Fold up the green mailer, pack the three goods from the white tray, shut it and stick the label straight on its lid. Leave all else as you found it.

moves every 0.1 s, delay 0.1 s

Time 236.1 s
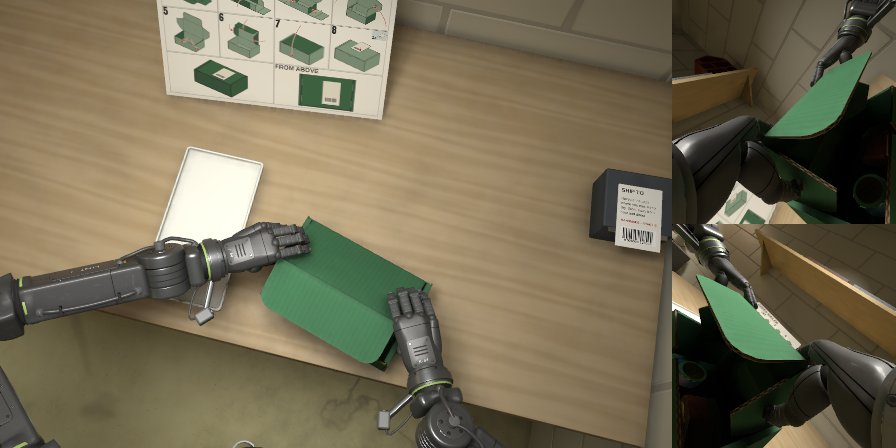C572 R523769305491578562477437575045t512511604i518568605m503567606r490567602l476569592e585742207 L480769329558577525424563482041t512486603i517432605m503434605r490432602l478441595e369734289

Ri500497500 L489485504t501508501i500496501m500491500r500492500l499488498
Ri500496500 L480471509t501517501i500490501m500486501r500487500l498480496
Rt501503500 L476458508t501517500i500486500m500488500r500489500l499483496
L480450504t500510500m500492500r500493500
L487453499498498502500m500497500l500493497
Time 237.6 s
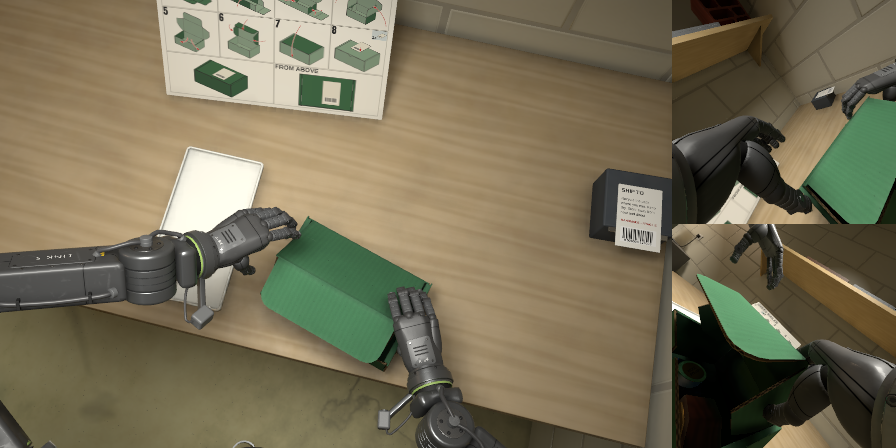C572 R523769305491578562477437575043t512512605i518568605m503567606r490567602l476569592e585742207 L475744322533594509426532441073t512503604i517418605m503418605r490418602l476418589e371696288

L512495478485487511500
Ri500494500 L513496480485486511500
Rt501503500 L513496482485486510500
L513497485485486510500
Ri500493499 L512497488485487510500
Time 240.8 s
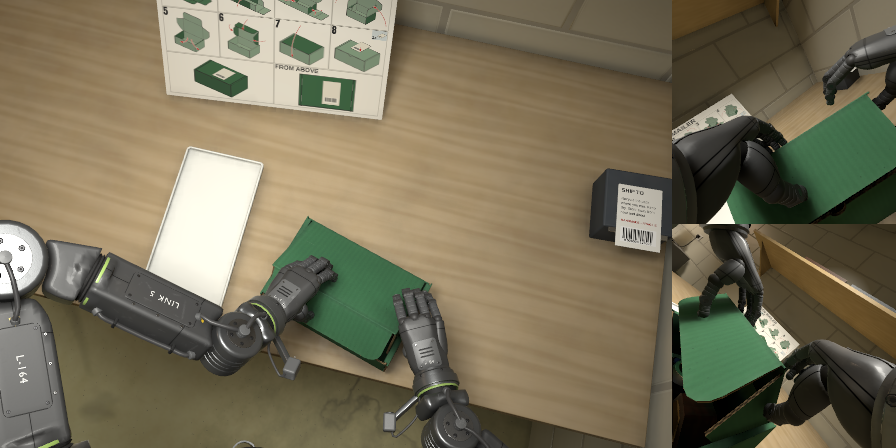C572 R526766304491578562477438575041t513513605i518567605m503567606r490567602l476569592e587740204 L492767312534593514453530417055t513494605i517427605m503425605r490424602l477428592e400703306

R526461502 L499508499512501491500t500493500i500505500m500503500l500502500
R523462506t500498500 L499508500512501491500i500505500m500504500r499502500l500502500
R515472506 L499509499512501491500t501494500i500506500m500504500r499500500l500502500e494535501
L499510499512501491500t501494500i500506500m500504500l500503500e490538499
L498511497509501493500t501494499r500500499e490537497
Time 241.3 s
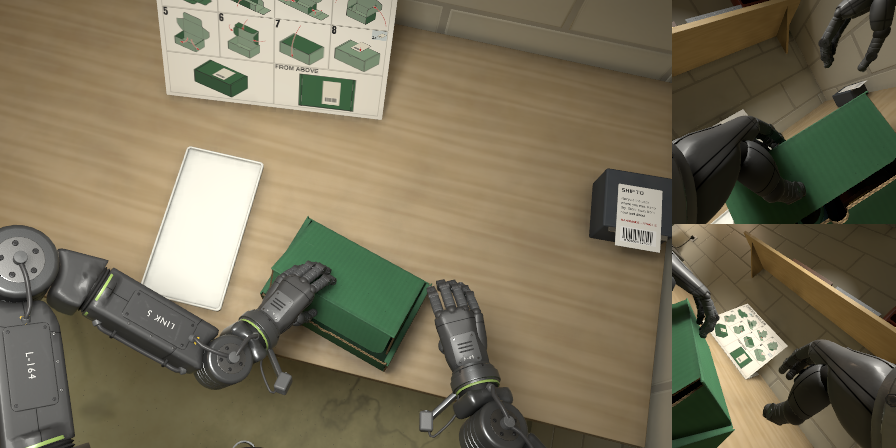C572 R536751304491578562477437575042t513512605i518567605m503567606r490567602l476569592e590728199 L492770312546584529457550425048t512490605i517430605m503428605r489426603l477431592e398714306

L497512496t500493499i500505500m500503500l500502500e494527497
R500499499 L497510496501500499500i500505500r500501500l500499500e494519497
L498508496498500501500r500501500e496511498
L498505497497500502500l499500500
L499503498496500503500r500501500l500499500
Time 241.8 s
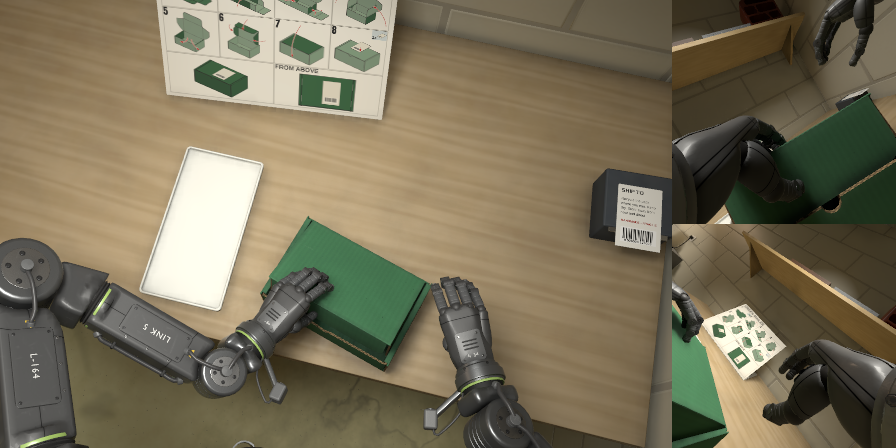C572 R537750304491578562477437575042t513512605i518567605m503567606r490567602l476569592e590727199 L492773311551578535459558430044t513488604i518432605m503430605r489427602l477433592e395725305

L499503498496499503500m500503500r500501500
L499502499495499504500
L499502499495500503500t501495500r500501500
L499501499496500503500
L499501499497500502500r500501500
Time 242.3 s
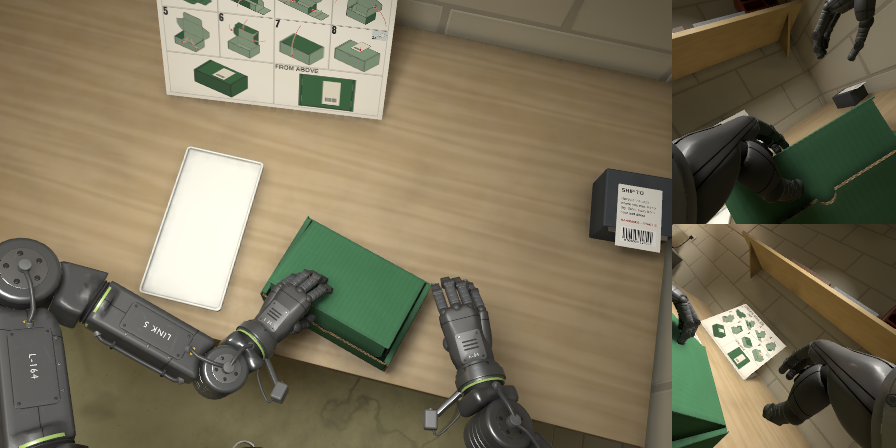C572 R537750304491578562477437575042t513512605i518567605m503567606r490567602l476569592e590727199 L491775310548582530458552426043t512487604i518433605m503430605r489428602l477431592e394724305

Lr500501500
hold
Lr500501500
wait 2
L500500500500499501500t500498500i500502500m500502500
L500500499501499502500t500499500i500499500m500500501
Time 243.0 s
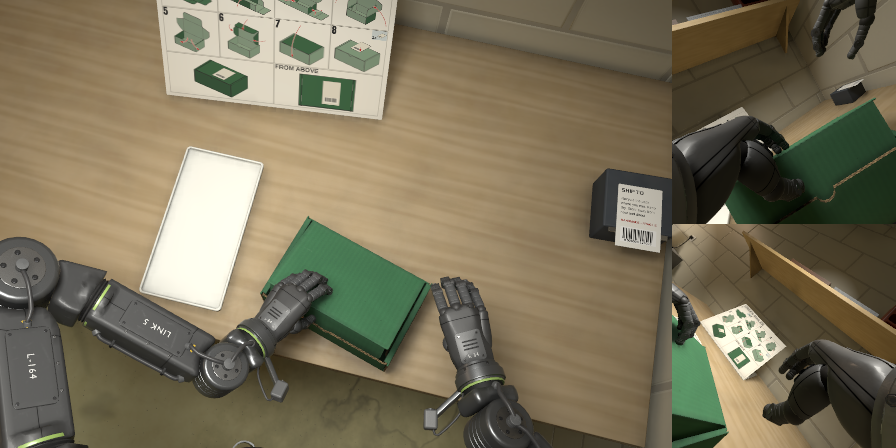C572 R537750304491578562477437575042t513512605i518567605m503567606r490567602l476569592e590727199 L491775310546584528457549425043t513487604i518433605m504430605r489429602l477431592e394723305

L500500499501498503500t500499500i500501500m500501500l500501500
L500500499501498503500t500499500i500501500
L500499499501498503500
L500499499500498503500t500499500i500501500m500499500r500499500l500499500
L499498499494499505500r500501500l500499500
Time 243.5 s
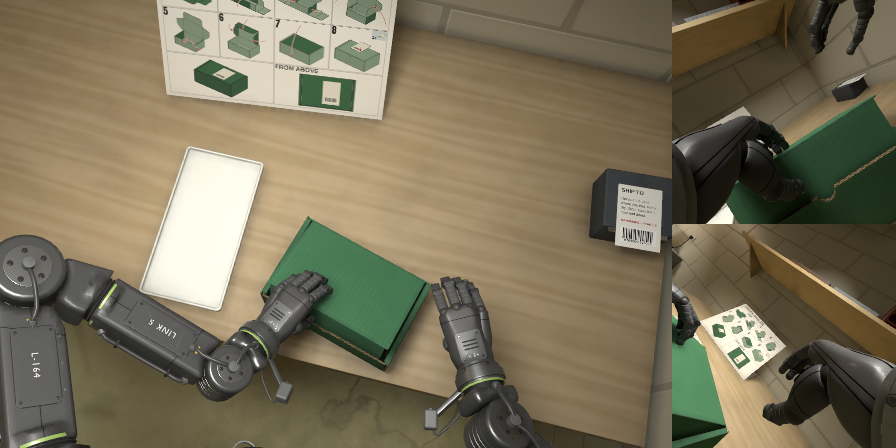C572 R537750304491578562477437575042t513512605i518567605m503567606r490567602l476569592e590727199 L491775310542585531457549424044t513488605i518433605m504430605r489430602l477432592e397723306

L499498498488499508500t500501500i500499500l500498500
Re500500501 L498497497483500510500t500501500m500499500r500502500l500499500e501477501
L498498496481500511500t500502500i500498500m500498500r500501500l500498500
L497500495480500511500
L497502494480500511500t500502500i500498500m500499500r500499500l500498500
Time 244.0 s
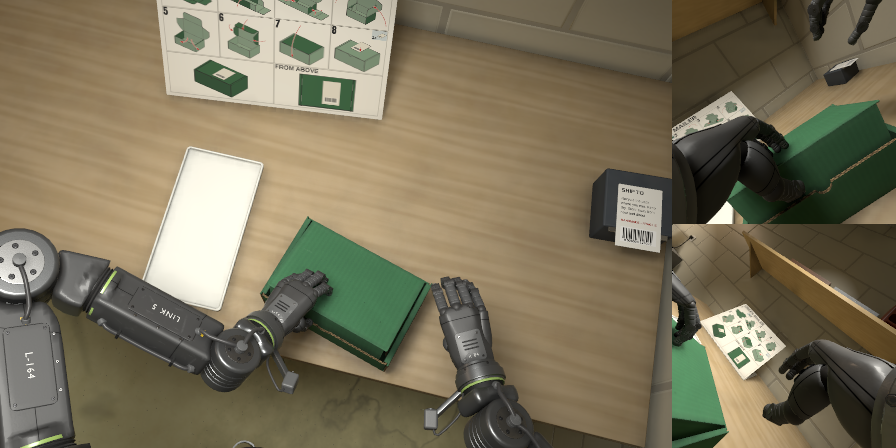C572 R537750304491578562477437575042t513512605i518567605m503567606r490567602l476569592e590727199 L490774309531594513453527416047t513489605i518431606m504427605r489429602l477429592e397716306

L496506493482500510500i500499500r500501500
L496511492484500509500r500501500e506490501
L496517493489500506500e505497502
L497520495m500502500
L497516497m500503500
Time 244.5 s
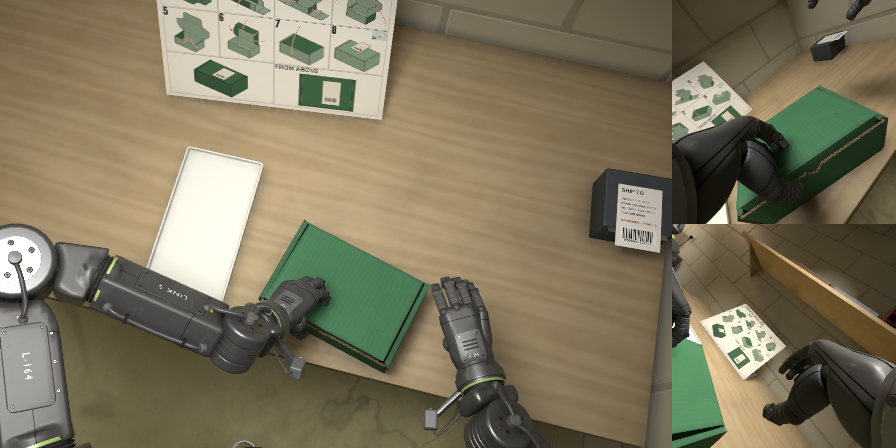C572 R537750304491578562477437575042t513512605i518567605m503567606r490567602l476569592e590727199 L489779305519598491451502413050t513490605i518430605m504424605r489429602l477428592e399711307

L498509498499500501500
Lm500504500
L499499498
L496487493m499504500
L493472488
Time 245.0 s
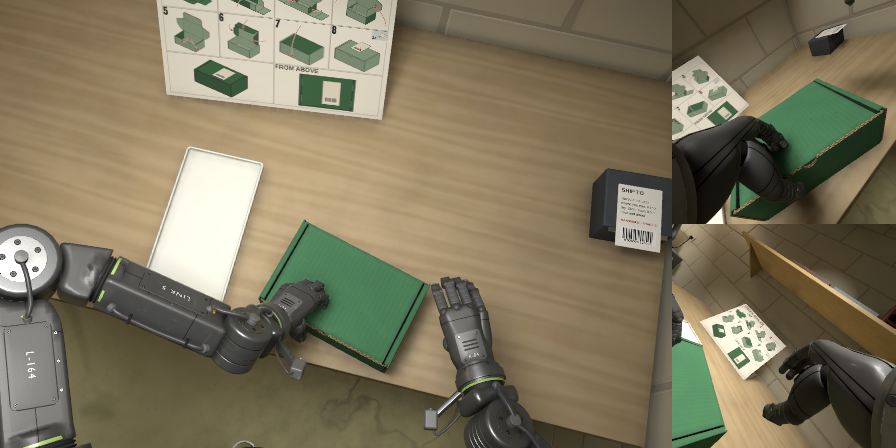C572 R537750304491578562477437575042t513512605i518567605m503567606r490567602l476569592e590727199 L488781305518598490451500413049t513490605i518430606m504427605r489429602l477428592e400712307

L491460485t500502500
L491458484e489475493
L493470488
hold
hold
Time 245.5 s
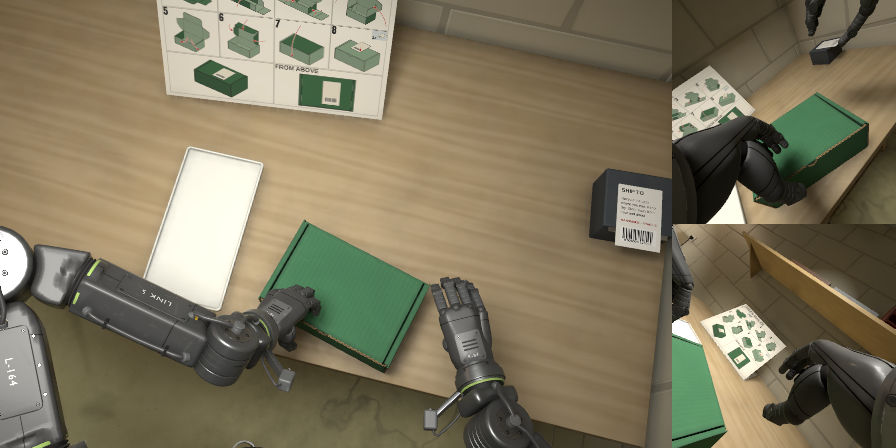C572 R537750304491578562477437575042t513512605i518567605m503567606r490567602l476569592e590727199 L485767299518598490451500413050t512492605i518430606m503429605r489429602l477428592e396705305

hold
Ll500499500
hold
B504501504
B514504516
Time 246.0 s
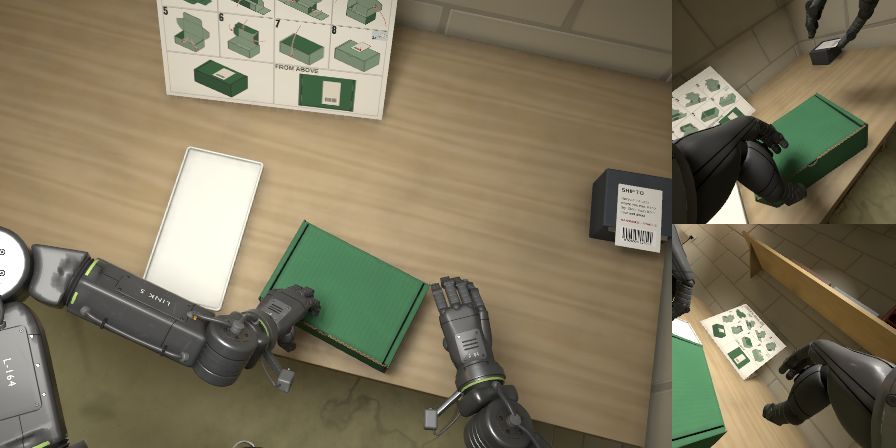C572 R537750305491578562477437575042t513512605i518567605m503567606r490567602l476569592e590727199 L485767299518598490451500413050t512492605i518430606m503429605r489429602l477427592e395704305

B525507530
B529509536
B524507529
B512504514
hold
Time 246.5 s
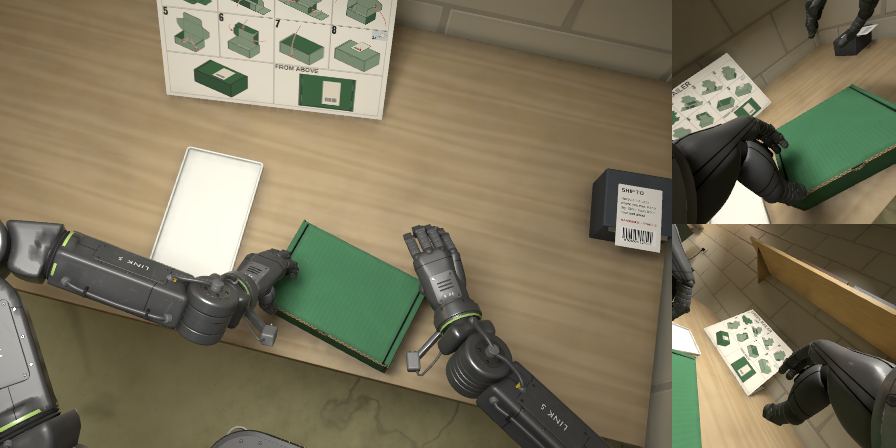C572 R527751325485578560470438573042t513512605i518567605m503567606r490567602l476569592e591727222 L477768315519598491459499409050t513492605i518430606m503429605r489429602l477427592e387704309

R501495490502500500500
hold
hold
hold
hold
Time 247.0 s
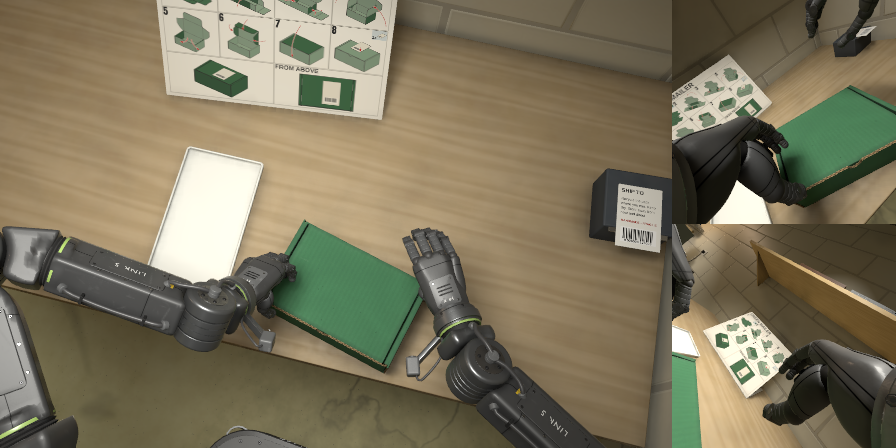C572 R528750323485577562470437572042t513512605i518567605m503567606r490567602l476569592e591727223 L477767313519598492459500409050t513492605i518430606m503429605r489429602l477427592e387704310

hold
hold
hold
R499500500
hold
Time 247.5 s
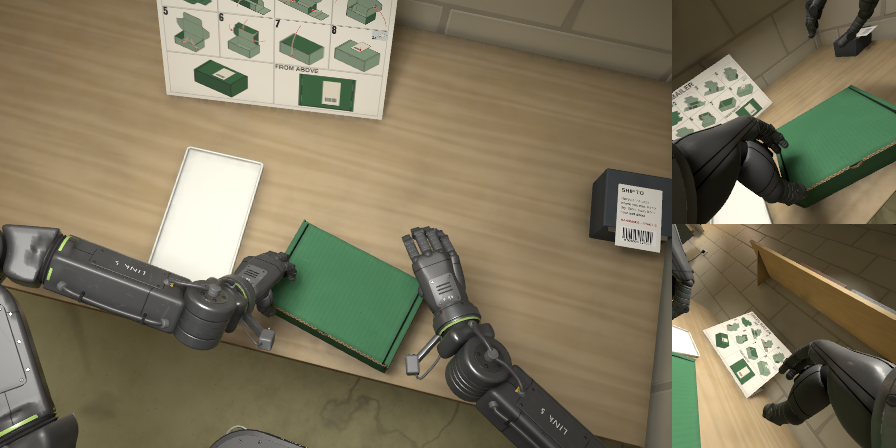C572 R528750323485577562470437572042t513512605i518567605m503567606r490567602l476569592e591727223 L477767313519598492459500409050t513492605i518430606m503429605r489429602l477427592e387704310

hold
Re499507500
Re498518498
Re496528497
Re493535497
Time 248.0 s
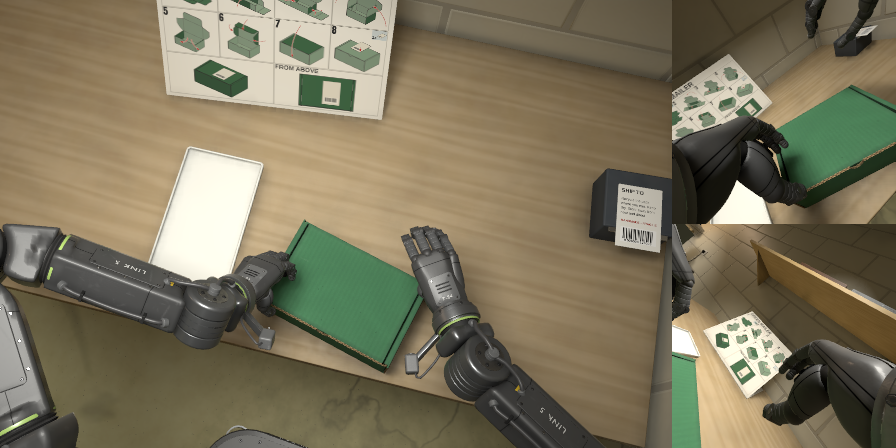C572 R527750323485577562470437572042t513512605i518567605m503567606r490567602l476569592e590729223 L477767313519598492459500409050t513492605i518430606m503429605r489429602l477427592e387704310

Re491538497
Re488540498
Re485542499
Re481545500
Re477548501
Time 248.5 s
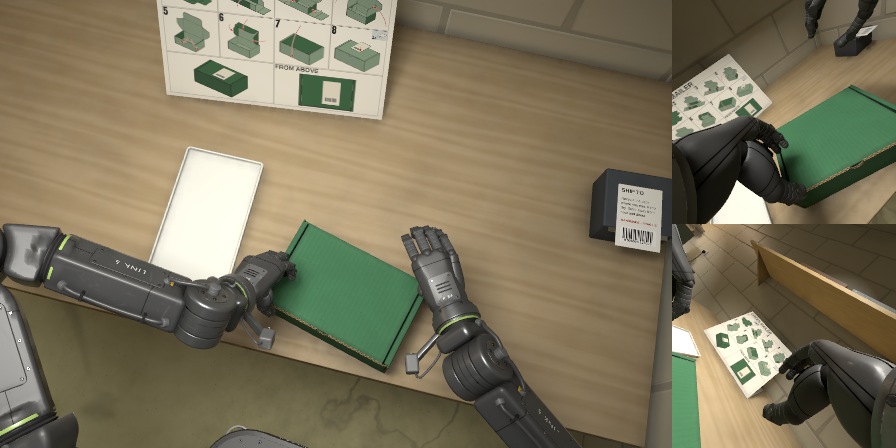C572 R527750323485577561470437572042t513512605i518567605m503567606r490567602l476569592e587745221 L477767313519598491459500409050t513492605i518430605m503429605r489429602l477427592e387704310

Re471550503
Re474541503
hold
hold
hold
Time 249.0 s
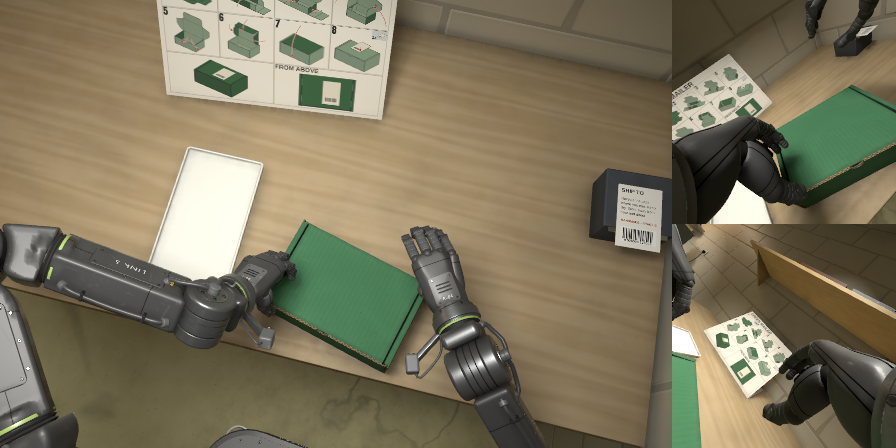C572 R527750323485577562470437572042t513512605i518567605m503567606r490567602l476569592e577763222 L477767313519598491459500409050t513492605i518430606m503429605r489429602l477427592e387704310

hold
R521500496499503500500t500503500i500497500m500496500r500497500l500496500 L504494515504504502500t500497500i500503500m500503500r500503500l500503500
R542501493497505501500t500505500i500495500m500494500r500495500l500495500 L509488531507509505500t500495500i500505500m500505500r500505500l500504500
R559501491495510501500i500495500r500495500l500495500 L514483544510512507500m500505500r500505500l499504500
R563501491494513501500t500505500i500495500m500495500r500495500l500496500 L515482547510513507500t500496500i500505500m500505500r500505500l499504500e513484501
R563501491493516501500t500509498i500496499m500497499 L515482547510513507500t500496500i500505500m500505500r500505500l500504500
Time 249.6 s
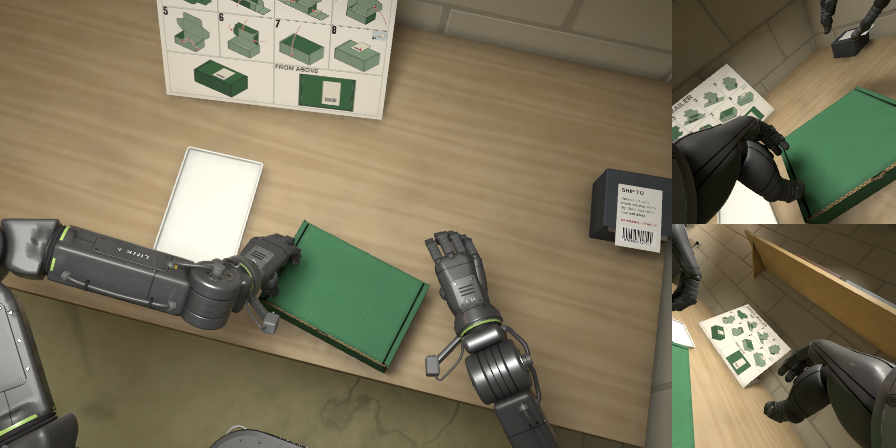C572 R538751322487579560474439575034t513516605i518563605m503562606r490563602l476565592e581758216 L479764322514599496452503412042t513488605i518434606m503433605r489433602l477431592e388702310

R562501491492517502500t500502500i500498500m500498500 L512482545510513506500t500496500i500506500m500505500r500505500l500504500
R562501491491517502500 L508487532508509504500t500496500i500506500m500505500r500505500l500504500
R562500491491517502500 Lt500496500i500506500m500505500r500505500l500504500
R562501491491518502500t500499500 Lt500495500i500506500m500505500r500505500l500504500
R562501491492518501500 Lt500495500i500506500m500505500r500505500l500505500
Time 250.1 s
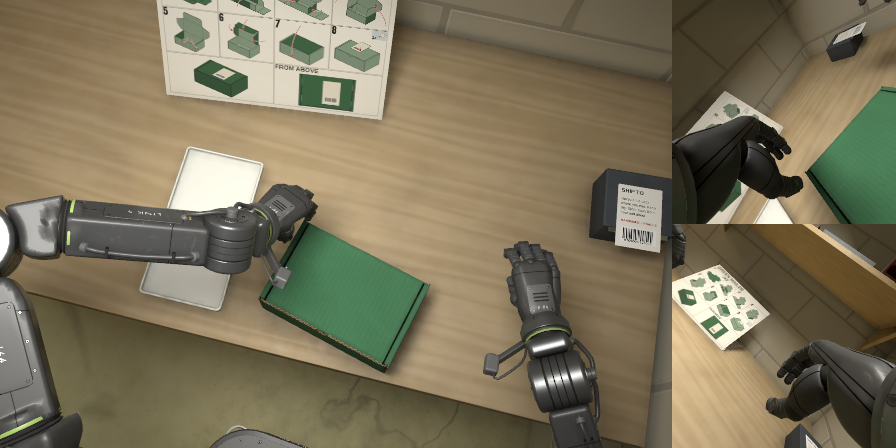C572 R566752318498585552495448585028t513519605i518559605m503559606r490560602l476562592e586750207 L483758338505600506439508422029t513483605i518442606m503440605r489441602l477437592e393697310

R562501492492518501500 L499499499t500495500i500506500m500505500r500505500l500505500
R563501492492517501500 L499499499500500500500t500495500i500506500m500505500r500505500l500505500
R563501492491517502500 Lt500495500i500506500m500505500r500505500l500505500
R563501492492516501500 Lt500495500i500506500m500505500r500505500l500505500
R562501491493514501500 Lt500495500i500507500m500505500r500505500l500505500
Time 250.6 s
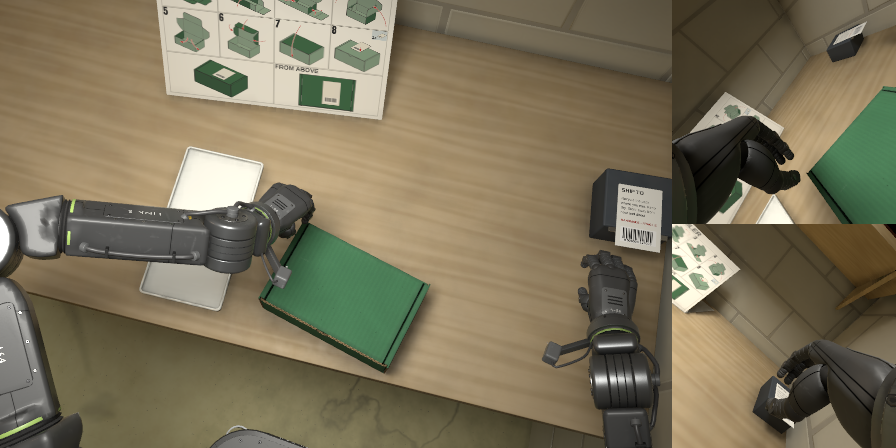C572 R591753315507591542517458589028t513519605i518559605m503559606r490560602l476562592e589744204 L483758338506600507438509422015t513476605i518450606m503447605r489447602l477443592e393697310

R558501491495511500500 Lt500495500m500505500r500505500l500505500
R541500494 Lt500494500m500505500r500505500l500505500
R521500496 Lt500494500m500505500r500505500l500506500
Lt500494500m500504500l500506500
Lt500495498i500503499m500501499
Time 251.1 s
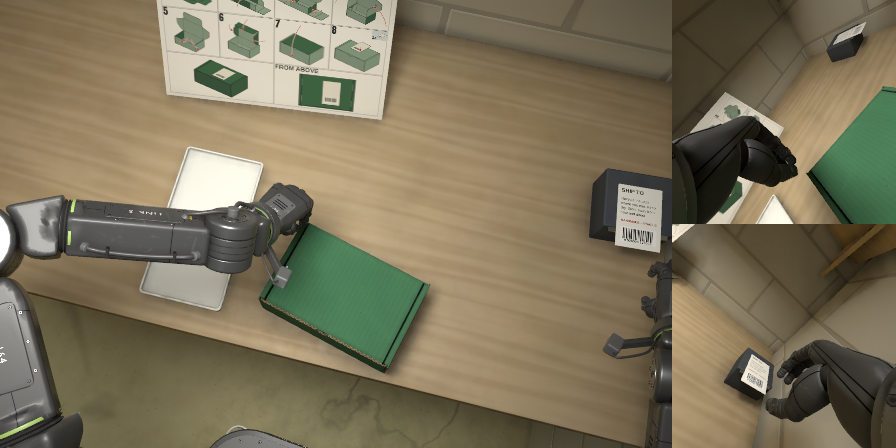C572 R615753312511594533532466588028t513519605i518559605m503559606r490560602l476562592e590741206 L484758338505600507438509422000t513469605i518458606m503455605r489455602l477451592e393697310

R498499500 Lt501485494i499509497m500504498
Lt503475487i498515493m501507496
Lt502481492i499511495m501505498
Lt502493498i499506498m500502500
R497499500 Lt501500500i499501499m499500500
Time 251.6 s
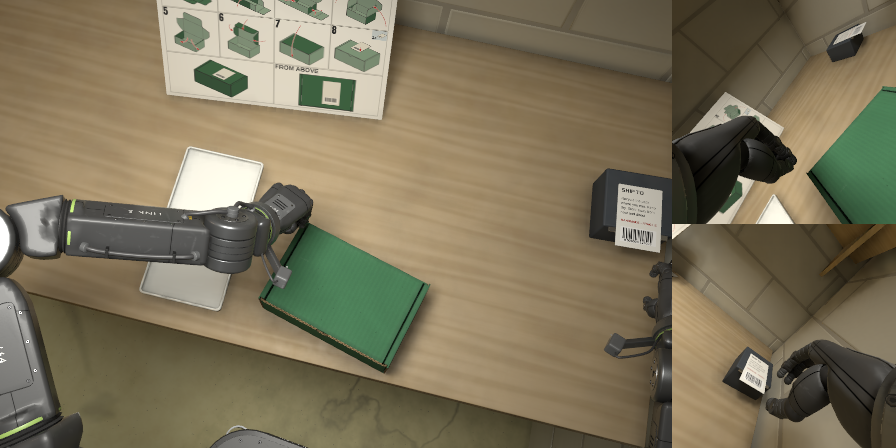C572 R616754312512594532532466588028t513519605i518559605m503559606r490560602l476562592e590742206 L484758338505600507438509422000t512461603i519459605m504459604r489458602l477456592e393697310

L498500499t500501500i498501500m499500500
hold
Lm500501500
L499500500t501497499
Lm501501500
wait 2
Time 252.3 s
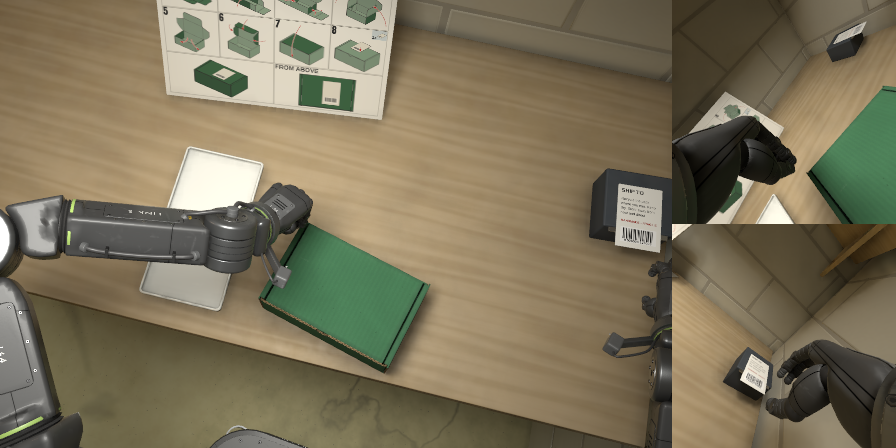C572 R615754312512594532532466588028t513519605i518559605m503559606r490560602l476562592e590742206 L483758339505600507438509422000t512464604i518458605m503459605r489458602l477456592e393697310

R500509503506501498500
R501520508512501495500
R502528511517500494500
R503530512519500493500
R503530513520500493500
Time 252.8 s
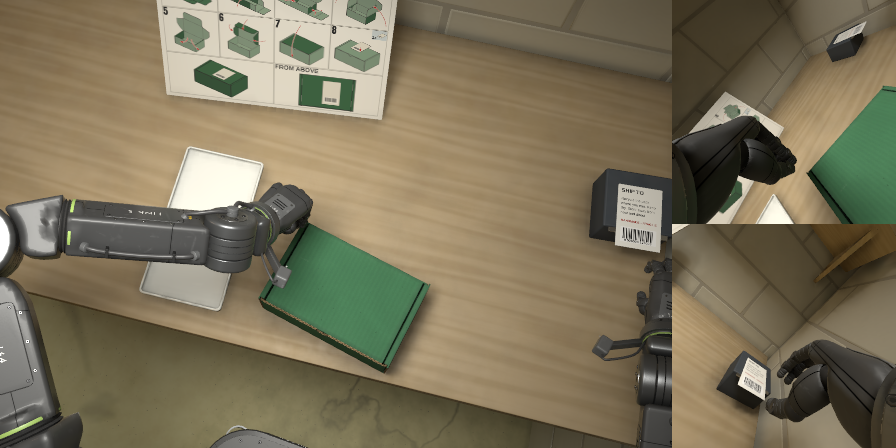C572 R616760315517588545531453583028t513519605i518559605m503559606r490560602l476562592e588746205 L483758339505600507438509422000t512465604i518458605m504459605r489458602l477456592e393697310

R503530513520500492500
R503530513520500492500
R504530513520500492500
R504531514519500492500
R505532515519500493500 Lt500497498
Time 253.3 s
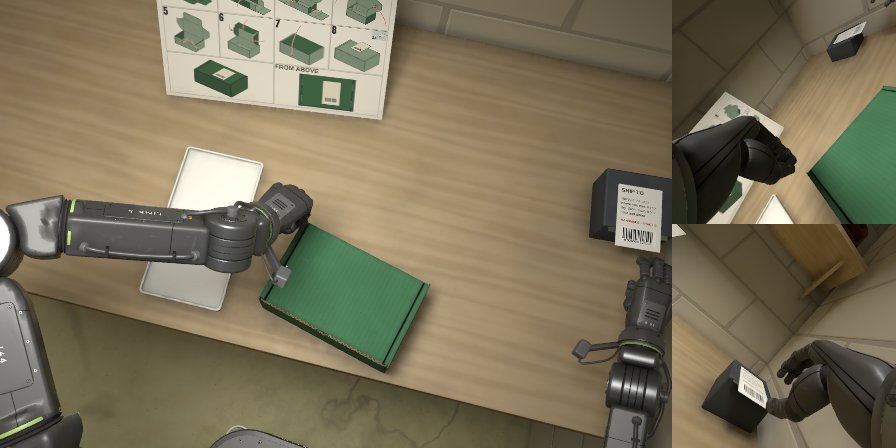C572 R619773322525569568524428565028t513519605i518559605m503559606r490560602l476562592e580761206 L483758339505600507438509422000t512465604i518458605m504459605r489458602l477456592e393697310

R505532516519501493500
R504530516519501493500
R502521511513500495500
R500510505507500497500 Lt500497499
R499501501
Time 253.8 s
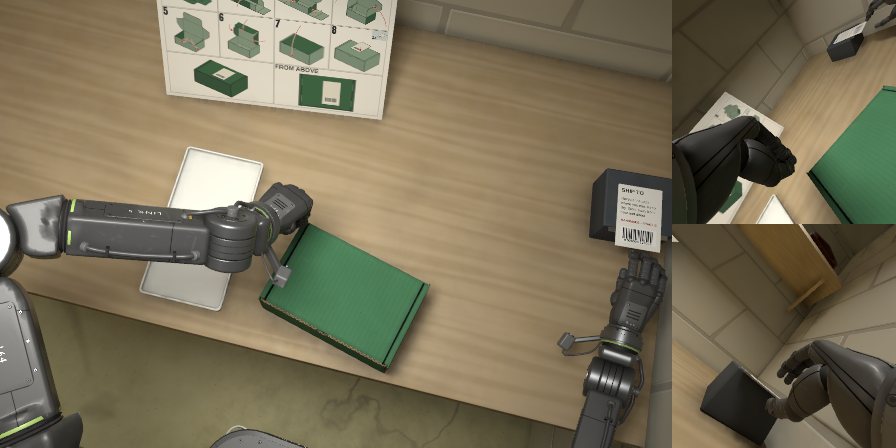C572 R621784329530548582517412545028t513519605i518559605m503559606r490560602l476562592e572770216 L483758339505600507438509422000t512465603i518458605m504459605r489458602l477456592e393697310

hold
hold
hold
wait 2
R499498498
hold
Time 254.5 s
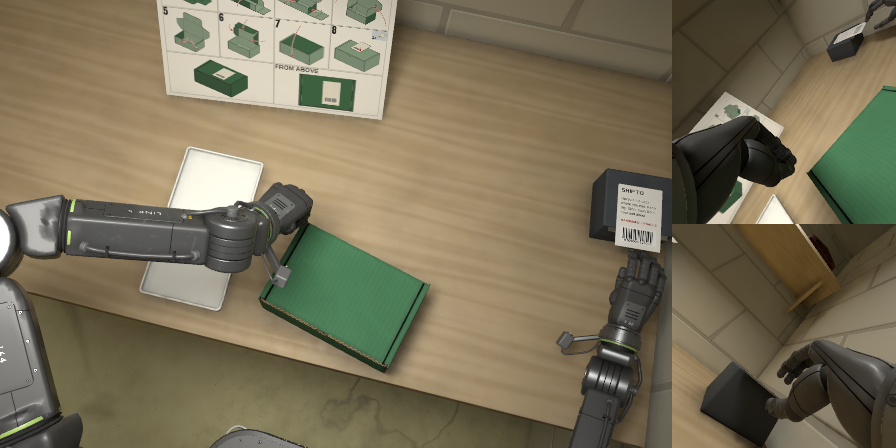C572 R621784329531547583517412544028t513519605i518559605m503559606r490560602l476562592e571771218 L483758339505600507438509422000t512465603i518458605m504459605r489458602l477456592e393697310

hold
hold
R504503511503500499500
R509506523505500498500
R511505529505500498500
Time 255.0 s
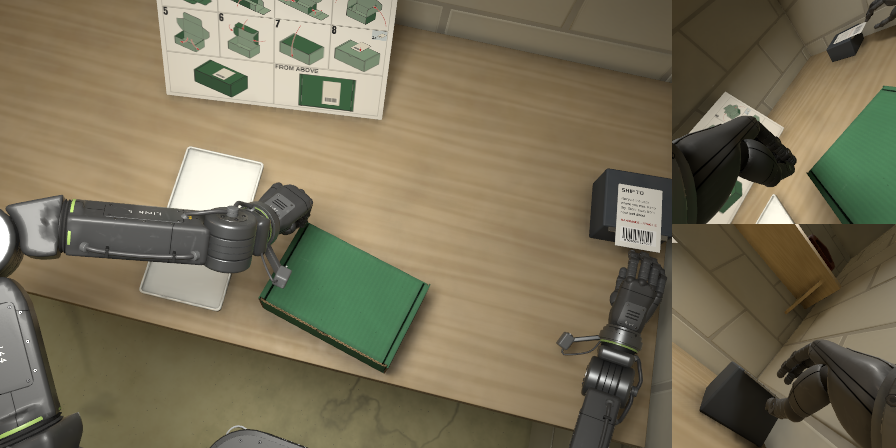C572 R621785330531547583516411544028t513519605i518559605m503559606r490560602l476562592e571770218 L483758338506600507438509422000t512465603i518458605m504459605r489458602l477456592e393697310

R508503526
R504500516
hold
hold
Rt500503500i500497500m500497500r500497500l501497500
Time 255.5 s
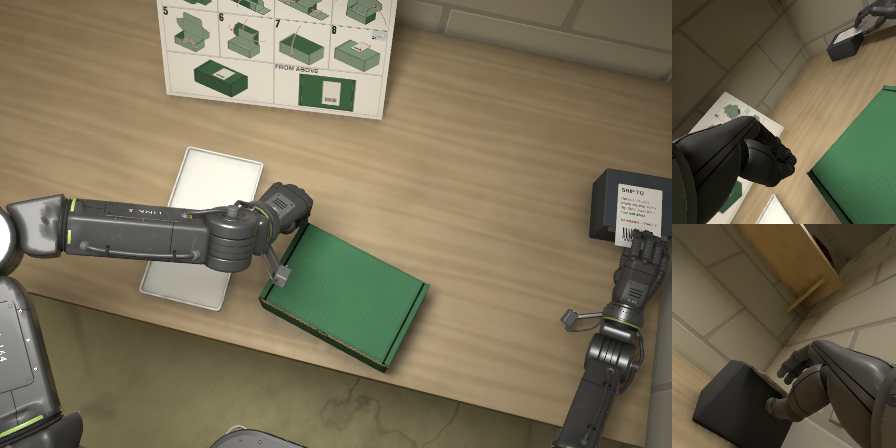C572 R625786339531542585515409539028t513519605i518559605m503559606r490560602l476562592e570765234 L483758339505600507438509422000t512465603i518458605m504459605r489458602l477456592e393697310

Rt500505500i500495500m500494500r500495500l501495500
Rt500505500i500495500r500495500l500495500
Rt500505500i500495500m500494500r500495500l500495500
Rt500504500i500495500m500494500r500495500l500495500
Rt500504500i500495500m500494500r500495500l500495500
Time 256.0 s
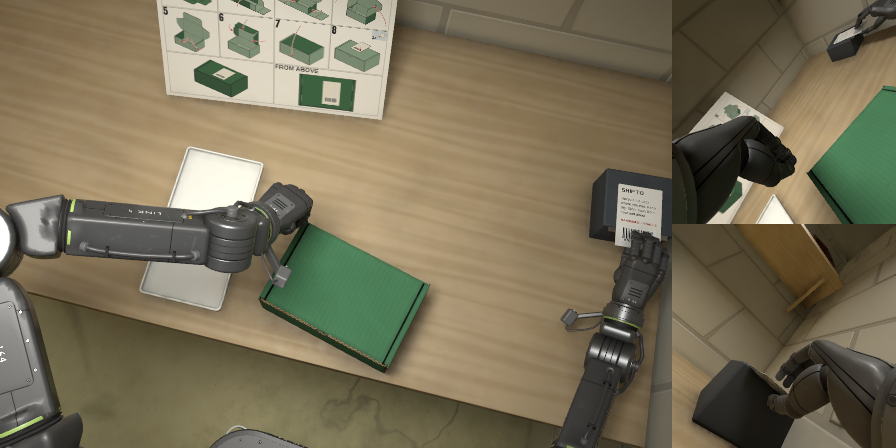C572 R625786339531542585515409540017t513524605i518554605m503553606r490555602l477557592e570765234 L483758339505600507438509422000t512465603i518458605m504459605r489458602l477456592e393697310

Rt500504500i500495500m500494500r500495500l500495500
Rt500505500i500495500m500494500r500495500l500495500
Rt500505500i500495500m500494500r500495500l500495500
Rt499505500i500494500m500499499r500495500l500495500
Rt499505500i500495500r500495500l500495500
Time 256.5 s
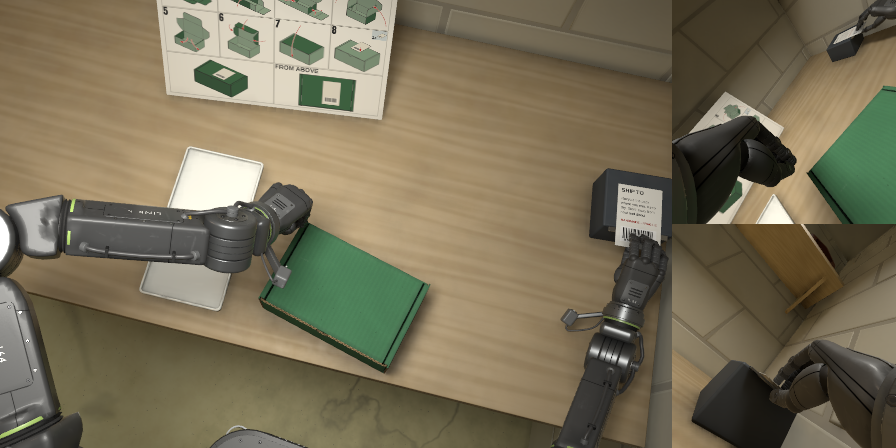C572 R625786339531542585515409540003t513530605i518547606m503546607r490547602l477549592e570765234 L483758339506600507438509422000t512465603i518458605m504459605r489458602l477456592e393697310

Rt500505500i500498500
R499498498t501505498i499495498m501495499r500494500l501494500
R498494495503500498500t501511495i499492496m501493498r500497499
R497488492506500497500t502515493i499489495m501493498r501496498
R496484489509500497500i499492497r501495497
